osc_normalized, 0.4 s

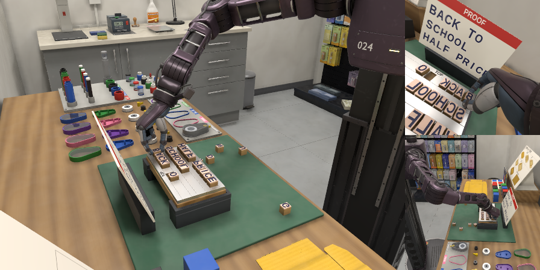R 514 -314 89, -1 24 -97, 97 -22 -6, 8, tips 14 25 104, 13 52 105, 5 38 52, -8 36 47, -18 35 43. Base. Camera 861 300 491, -56 -69 -46, -78 63 0

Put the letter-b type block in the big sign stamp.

[-0.003, 0.013, -0.011, -0.064, -0.033, 0.001, 1.00, -0.002, 0.007, -0.009, 0.000, 0.000, 0.000, 0.000, 0.000, 0.000, 0.000, 0.000, 0.000, 0.000, 0.000, 0.000, 0.000, 0.000, 0.000]
